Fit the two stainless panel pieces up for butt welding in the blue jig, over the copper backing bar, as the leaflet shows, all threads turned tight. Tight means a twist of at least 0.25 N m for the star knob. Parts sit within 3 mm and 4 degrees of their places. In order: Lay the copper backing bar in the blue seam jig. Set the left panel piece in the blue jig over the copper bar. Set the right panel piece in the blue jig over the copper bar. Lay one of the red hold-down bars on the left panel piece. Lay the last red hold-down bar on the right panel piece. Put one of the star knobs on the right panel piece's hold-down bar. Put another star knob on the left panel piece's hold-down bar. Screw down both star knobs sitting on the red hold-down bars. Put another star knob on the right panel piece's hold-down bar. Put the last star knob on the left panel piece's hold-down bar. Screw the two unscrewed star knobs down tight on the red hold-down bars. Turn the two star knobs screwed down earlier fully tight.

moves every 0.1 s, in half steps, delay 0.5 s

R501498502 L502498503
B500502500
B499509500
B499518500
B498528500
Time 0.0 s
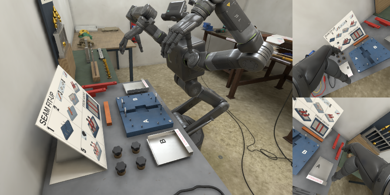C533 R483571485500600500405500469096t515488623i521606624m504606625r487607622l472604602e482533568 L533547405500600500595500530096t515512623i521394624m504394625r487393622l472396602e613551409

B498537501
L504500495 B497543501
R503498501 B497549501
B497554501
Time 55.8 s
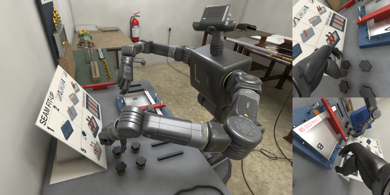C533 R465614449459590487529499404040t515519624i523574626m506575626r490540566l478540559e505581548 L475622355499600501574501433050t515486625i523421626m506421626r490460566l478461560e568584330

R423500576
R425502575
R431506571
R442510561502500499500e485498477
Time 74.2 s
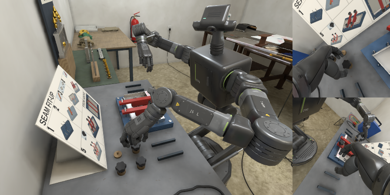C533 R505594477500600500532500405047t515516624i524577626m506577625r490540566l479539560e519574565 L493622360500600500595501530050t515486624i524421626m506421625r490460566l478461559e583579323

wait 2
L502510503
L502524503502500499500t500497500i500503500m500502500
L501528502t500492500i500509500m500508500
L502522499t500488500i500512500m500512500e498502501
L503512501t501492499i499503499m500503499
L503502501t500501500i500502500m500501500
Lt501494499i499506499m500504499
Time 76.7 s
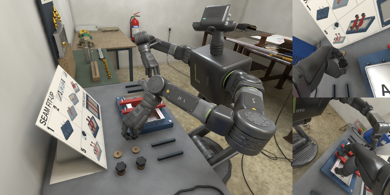C533 R514601450500600501551501414050t515514624i524579626m506579625r490540566l479539560e502572541 L490618369500600500580500560031t515477624i524432625m506431625r490459558l478459552e567575331

R501520502500500500500 L489482545499460498500e456446564
R501520502 L488480544500460500500t501486497i499508498r500499500e459446569
R503518501 L488484544500460500500t501488497i499507498m500505498e465450571
R503514501 L488484541500460500500t501487497m500506498e468450576
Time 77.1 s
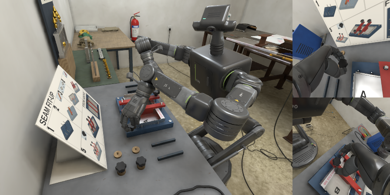C533 R517605439500600500558500419050t515514624i524579626m506579625r490540566l479539560e498572532 L487614378500600500559500581031t515477624i524431625m506431625r490458556l478458551e555570341

L488482541500460500500t501485497i499508498e471454576
L490482543500462500500t501482496i499509498m500508498e474462581
L490482543500462500500e475476578
L488480541500462500500t501481495i499511497m500509497e474492574
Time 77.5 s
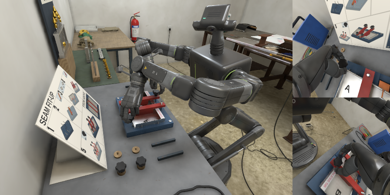C533 R518610439500600500558500419050t515514624i524579626m506579625r490540566l479539560e498575532 L484611387500600500533500595031t515477624i524432626m506431625r490457556l478458551e546558356

L489486538500464500500i499510497m500509497
L490490533500468500500t502483496i499510498
L493500526500474500500
R502498499 L496510517500482500500t502484496i499509498m500508497
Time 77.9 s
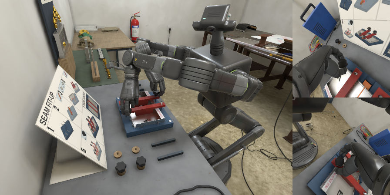C533 R518611439500600500558500419050t515514624i524579626m506579625r490540566l479539560e498575532 L481608396501600500504500600030t515477624i524432625m506431625r490457556l478458551e541550372

L500510507t502487497i499507498m500507498
Lt502490498i499506498m500505498
Li499505499m500505499
hold
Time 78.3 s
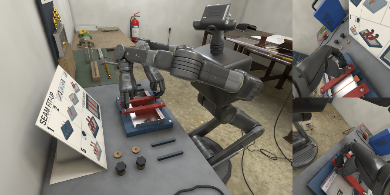C533 R518611439500600500558500419050t515514624i524579626m506579625r490540566l479539560e498575532 L479605404501600500478500598030t514477624i524432625m506431625r490457556l478458551e536552384

Lt501488498i499506499
hold
hold
Lt501490498
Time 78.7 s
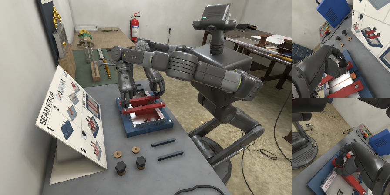C533 R517611439500600500558500419050t515514624i524579626m506579625r490540566l479539560e498575532 L478607405501600500473500596031t515477624i524432625m506431625r490457556l478458551e535554386

hold
L503498498i499506499
hold
Lt501491498
L503498498500498500500m499504498
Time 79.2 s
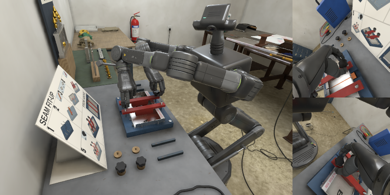C533 R517611439500600500558500419050t515514624i524579626m506579625r490540566l479539560e498575533 L478607405501600500473500596031t515477624i524432626m507431625r490457556l478458551e535554386

Li499505499
Rt500506500i500494500m500494500 L503500498m500504499
R502498499500502500500t500511500i500489500m500489500 L504502499t501490498
Rt500509499i499496499m500496499r500501499l500500499 L504506499497500499500t501489498i499506499m500505499
R503498501500502500500t500501500i500498500m500499500r499500500l500499500 L502510499
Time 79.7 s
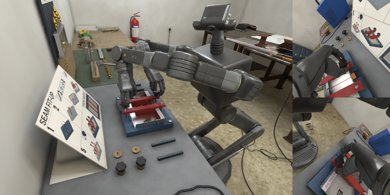C533 R517611439500600500558500419050t515514624i524579626m506579625r490540566l479539560e498575533 L478607405501600500473500596031t515478624i524432626m506431625r490457556l478458551e535554385

Rt500500499i500499500m500499500 L502514499
Rt501512498i500492499m500492499r500500499l500500499 L503516498
R502498496500522500500t502524494i499486497m500487496r500500497l500500497 L503514498501524502500t501492499i499505499m500504499
R502498499500562500500t502526492i498487496m500487495l501500497 L502506499504566502500t501494499i499504499m500503499
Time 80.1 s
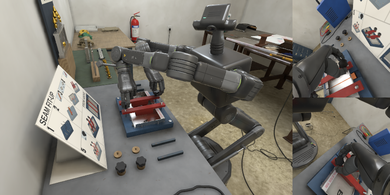C533 R517611439500600500558500418035t515522625i524571625m506571625r490540566l479539559e498575533 L478608405501600499472501596031t515477624i524432626m506431625r490457556l478458551e535554386

R502498499501590502500t501521494i498491497m499490496r500500497l501501497e523450542 L503502498504594502500m500502499r500500501l501500501e535452439
R502498499500594500500t502519495i498490498m499489497r500500497 L503502498503596501500t500493499
R502498499500590500500t502517496i499491498m499490497l501501498 L504502499500592500500t499492499
R501498497500590500500t502515496i499491498m500491497r500500497l500500498 L502502499500590500500t499490498m500502499
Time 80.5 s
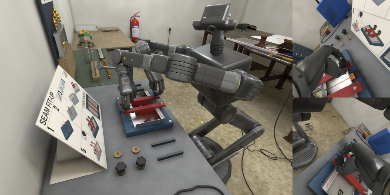C533 R517612439501600500553500415030t515524624i524568625m506570625r490540565l479539558e499574534 L478611405501600499478502597031t516478624i524432626m506432625r490457556l478458551e535555384

R502498499500590500500t501513497i499492498m500492497l500500498e504442469 L502502499500588500500t498490498i500505498m500503499r500500499
R502498499500590500500t500512498i499493499m500493498r500501497l500500498e501436450 L503502501500590500500l500500499
R502498499500594500500t500511498i499494499l500501498 L503502501500596500500t499489498i499506499
R502498499500600500500r500501498e497442400 L504502499500600500500t500486497i499507499m500505499
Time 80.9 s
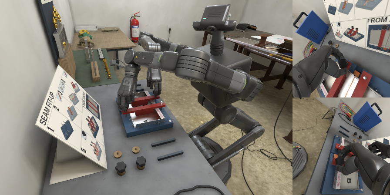C533 R518612439500600500491500400030t515525624i523569625m506570625r490540561l479540555e503565540 L478611405500600500542500591031t517478624i524432626m506432625r490457557l479458552e542548371

R502498499500602500500t501510498m500493498r500501498l500501499 L503502498500602500500t500485497i499508499m500506499
R502498499500600500500t501509498i499495499m500494498l500501499e510448386 L503502498500602500500t500486497i499508498e536542438
R503500501500596500500r500501499 L503502501500598500500t499488497
R503498501500592500500t501509498r499502499 L503500501503592501500t499489498i499507498m500505498
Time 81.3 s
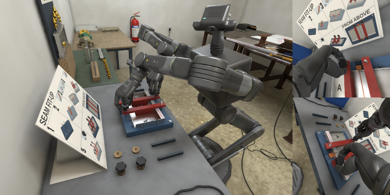C533 R517612439500600500432500427031t515524624i524569625m506570625r490540558l479540553e503553529 L478611405500600500589500545031t515477624i524432625m506431625r490457556l478458551e550550356

R503498501502586499500e515482421 L503500501503586501500t499490498
R503500501502588499500e530466428 L503500501500588500500m500505499e485578491
R504500502500590500500e544452436 L503500501500590500500t500490498e467600507
R504498502500596500500e552448440 L502500499500596500500t500489498m500505499e453600531
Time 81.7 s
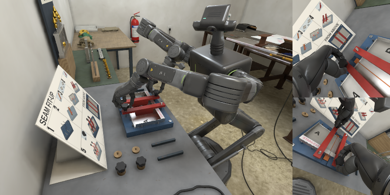C533 R517612439500600500400500491031t515524624i523569625m506570625r490541556l478542551e504542507 L478611405500600499597500475031t515477624i524431626m506431625r490457556l478458551e557558343

R504498502500604500500e548460445 L503500498500606500500
R503498501500586500500 L504500499502590499500
R503498501499544498500 L504500502502546499500
R503500501499512498500 L504500502500514500500
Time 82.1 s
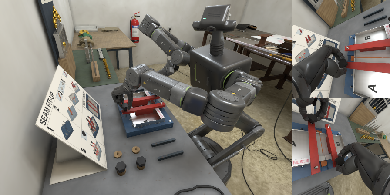C533 R517612439500600500415500552031t515524624i523569626m506570625r490543556l478542551e510535492 L478611406500600500564500423031t515477624i524432625m506431625r490457556l478458551e554573341

hold
L503500501
R503498501499500498500t500505499i500497499m500497499 Lt500495499i500503499m500503499
R504500499499502498500t500499500i500499500m500499500 L502500499500502500500t501500500i500499500m500501500
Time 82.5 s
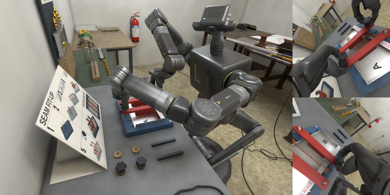C533 R517612439500600500456500590031t516524624i524569626m506570625r490543556l478542551e517530484 L478611405500600500512500401031t515477624i524431625m506431625r490457556l478458551e546581350

Ri500501500m500501500 L502500499500504500500t500501500m500499500
Rt500498500i499502500m500501500 Lt500502500i500498500m500498500
R502500499500476500500t500498500i499502500m500502500 L503500501499478498500t500502500i500498500m500498500
R502498499500434500500t500497500i500502500m500503500e500492522 L503500501499434498500t500503500i500497500m500497500
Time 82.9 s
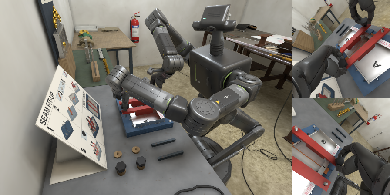C533 R517612439500600500457500590031t516524624i524569626m506570625r490543556l478542551e517530484 L478611405500600500511500401031t514477624i524432625m506431625r490457556l478458551e546581350

R501498502498406501500t500495500i500506500m500506500r500499504l501498502 L503498501500404500500t500505500i500494500m500494500r500501502l500502502
R504496502498400501500l501498503 L503494501501400502500t500504500r500502506l501503503
R501498502500402500500i500503500m500502500r500498507l501498506e484500563 L501494502501404502500l500502505e534462471
R499498503500408500500 L501498504500408500500r500501503
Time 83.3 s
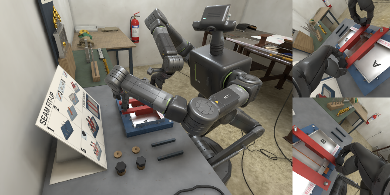C533 R517612439500600501453500588036t516522624i523572626m506573626r490543556l478542551e517530484 L478612405500600500515500401035t515479624i524429625m506428625r490457556l478458551e546581349

R499498503499410498500r500501503l500499503 L501498504500408500500r500500502l500500502
R499500503499406498500r500500502l500500502e476524592 L501498504500404500500i499500500r500500502l501500502e485476517
R501500502500402500500r500500502l500500502 L501496504500400500500
R502498503498398501500 L502496503500396500500r500500502l500500502
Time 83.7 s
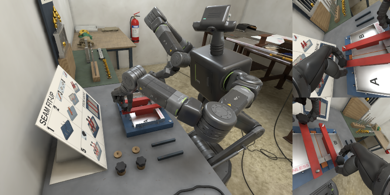C533 R518612438500600500407500537045t516517624i523578626m506578626r490541560l479540554e515529494 L479612405500600500575500433045t515483624i524423625m506423625r490459561l479461554e555576340

R502498503500394500500e483562621 L501498502500392500500r500500502l500500502e453470564
R501498504500396500500r500499501e498554606 L498498501500394500500
R501498502498406501500e504544583 L500498500498404501500
R502498499497416499500 L503498501499414498500r500500501e459482572
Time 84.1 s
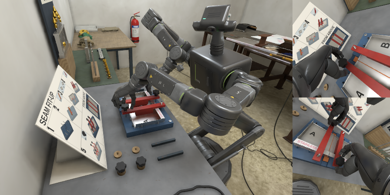C533 R517612438501600500405501469045t516517624i524577626m506577626r490541564l478539558e510534513 L479612405500600500600500496046t515484624i524423625m506422625r490459564l479461557e553570343

R501498497499420498500 L504498499499420498500e469464573
R499498498500422500500e479570523 L503498501500422500500e479452574
R502498499500422500500e466594510 L503498501500422500500e482450579
R503500501500418500500t499504501i500494500m500494500e460610490 L502498499500418500500t500495500i500505500m500505500e484460582
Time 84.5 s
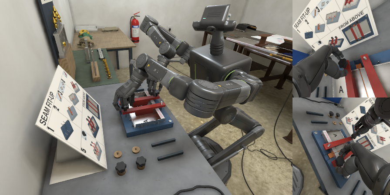C533 R518612439500600501450500413045t516517624i524577626m506577626r490540566l478539559e508544534 L478612405499600500576500564046t515484624i523423625m506422625r490459565l479461559e544565356

R502500499500406500500e457616463 L502496499500406500500
R502498499500410500500t500505500i500494500m500494500 L502496499500410500500i500505500m500505500
R502498499498444501500t500505500i500495500m500495500 L504500499502446499500t500496500i500505500m500505500e483520537
R503496498498492501500t500505499i500497499m500497499 L503498498500496500500t500496500m500504500
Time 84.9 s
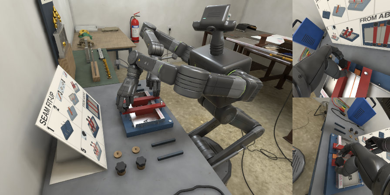C533 R518612439500600500505500400045t516517624i524577626m506577626r490540566l478539559e505558539 L479612405500600500529500596046t515484624i523423625m506422625r490460566l479461559e539556371

R504498499501544502500t501512497i499494498m500495498r500501498l501500498 L504496499500546500500m500503500
R503498501501582502500t501518495i499492498m500493497r500500497 L504496499500582500500t500496499i500503499m500503499e524472449
R504498499500592500500t503516496i499493498m500494498r500500497l501501497 L504496499500594500500t500488497i499507498m500506497r500500497l500500498
R503498498500590500500t503515497i499492499m499493498r500500497 L503496498500590500500t501482495i499510497m500510496l501500497
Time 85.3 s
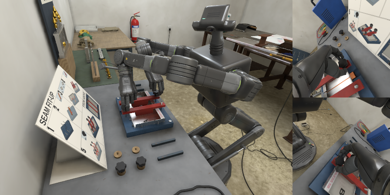C533 R517612439501600500557500418034t515521625i524570626m506570626r490540566l478539559e498575533 L478612405500600500473500596035t515479624i523429625m506428625r490460566l479461559e534557384

R503498498500590500500r500500497l501500498 L502498499501588502500t500484496i499509498m500508497r500500497e533488433
R505496497500590500500t504514497r500500497l500500498 L502496499501590502500t500484496i499510498m500509497r500500497l501499497
R505498497500590500500t503513497i499493498m500494498r500500497l500500498e497448454 L502496499500590500500i499509498r500500497
R503498498500596500500t504511498i499494499m500495499l500500498 L502498499500594500500t499485497m500508498r500500497l500500498e544514421
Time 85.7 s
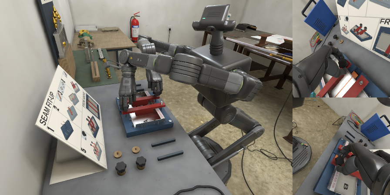C533 R517612439500600500515500401031t513524624i524569625m507569625r490540563l479539557e502569539 L479612405500600500520500598032t516477624i524430625m506430625r490460566l479461559e539552375

R503498498501600502500t504510498i500495499m500496499r500501497l500501498 L504496499502600499500t500486497i499508498r500500497l500500498
R503498498501604502500l500501498e499438384 L504496499500602500500m500507498l500500498e542530425
R503498498501602502500t504509499 L504496499501600502500t500488497r500499497l500499498
R503498498501600502500i499496499m500497499r500501499l500501499 L504496499503598501500t500489498i499507499m500507498l500499498
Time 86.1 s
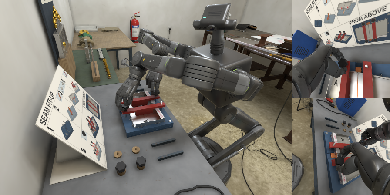C533 R517612439501600500452501412031t513523624i523569626m506569625r490540560l479540554e502559535 L478612405500600500576500566030t516476624i524431625m506431625r490460561l479460555e546551360

R503498498503594501500t504509499e516462396 L503498501502592499500t500490498e518544465
R503498498503590501500t504508499r500501499e532448410 L503498501500590500500t500491498m500507498r499499499l500499499
R503498498501588502500e534456421 L503498501500588500500t500492498i499507498m500506498e489568490
R503498498501592502500t504507499r500501500e543452427 L503498501502590499500i499506498r499499499e472596504
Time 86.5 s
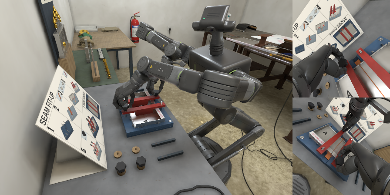C533 R517612439501600499406501467031t514523624i524569626m506569625r490541557l478541552e502547515 L478612405500600499600500499030t515476624i524430625m506430625r491459558l479460553e555557345

R502498499502594499500t502504499i500497499m500498499e546456435 L503498501502594499500t500495499i500504499m500504499e457596526
R502498499502600499500t500501500i500499500m500499500r500500501e547460443 L504498499502602499500t500498500i500501500m500501500
R502498499500596500500t500499500i500501500m500501500r500499500 L504498502502596499500t500501500i500499500m500499500r501501500
R502496499501560502500t500498500m500501500 L504498502500560500500t500502500i500499500m500499500
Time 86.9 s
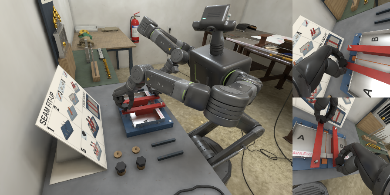C533 R517612439500600499405501532032t514523625i523570626m506570625r490542556l478542551e507538496 L478612405499600499578500438031t515476624i524430626m506430626r490458557l478459551e557567340

R503498501500514500500t500497500i500502500m500501500 L504498502500514500500t500502500i500498500m500498500
R506498501500456500500t500497500i500502500m500501500 L503498501497456499500t500502500i500497500m500497500
R504498502500414500500t500494500i500507500m500505500r500499502l500499501 L503498501497414499500t500506500i500494500m500494500r500501502l500501502
R503498501500400500500t501495500i500505500m500506500r500500504l500499504 L503496501500400500500t500505500r500501503l501503503e548472452
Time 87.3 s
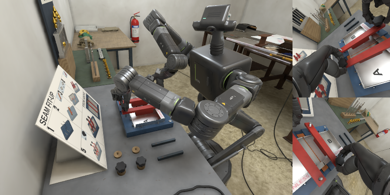C533 R517612439500600500447500585034t514523625i524571626m506572626r490542557l478542551e516531485 L478612405500600501521501402033t515477624i524429626m506429626r490458556l478459551e548581347

R501498502500404500500t501497500r500499503l500499503 L502498503501404502500m500497499r499499505l500502505
R499498503500406500500m500501500r500499506l501499505 L501498504501404502500r499500506
R499500503500408500500l501499504e481512577 L501498504500408500500l500500502
R499498503500406500500l501499504 L499496503500406500500r500501504l501500502
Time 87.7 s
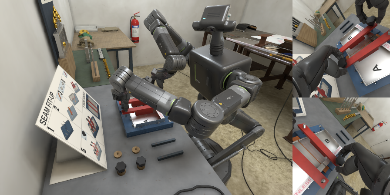C533 R518612438500600500430500571040t514519625i524574626m506574626r490541557l478541551e515531487 L479612405500600499542499409040t515480624i524426626m506425626r491459557l478459551e551580344

R502496503498404501500r500500502l500500502 L499498503500402500500r500500502
R502498503498400501500e479544614 L501496504501398502500r500500502
R502498503500398500500l500500501 L502496503500396500500l500500502
R502498503500398500500 L501496502500396500500
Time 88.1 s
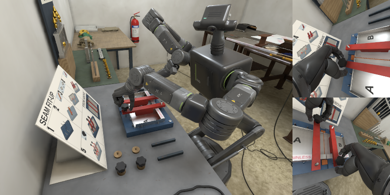C533 R517612438500600500400500510047t515516624i524577626m506578626r491540563l479540557e511532500 L479612405500600500590500456046t515483624i524422626m506422625r490460563l478461556e556572340

R501498502499404498500e496562593 L500498500500402500500
R500498500499412498500 L500498500500410500500
R499498498500418500500r499500501 L503498501499416498500e464474573
R502498499500420500500 L506500501501420497500e472456578
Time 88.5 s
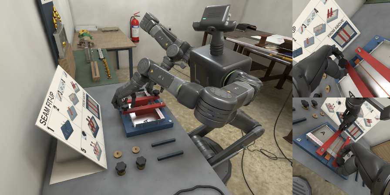C533 R518612438500600500419500441047t515516624i524577626m506578626r491540565l479539559e507540523 L479612405500600500596500527046t515484624i524422626m506422625r490460566l479461558e550566347

R502498499498420501500e481568515 L504496499500420500500e480446580
R502500499497420499500t500503500i500496500m501497500e467598497 L503498498500420500500t500497500i500503500m500502500e485456584
R500500500500412500500t500505500i500494500m501494500e460614476 L500498500500412500500t500495500i500505500m500504500e482470586
R502498499500404500500t500505500i500494500e462598453 L500496500500406500500i500505500m500504500e474514577
